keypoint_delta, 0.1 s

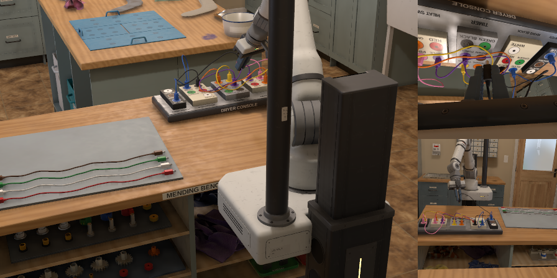R 91 763 2140, -35 85 40, -76 -1 -65, 11. Base. Camera 937, -1 44 90, 100 2 0

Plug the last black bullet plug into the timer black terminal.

R512510509484494499501494513
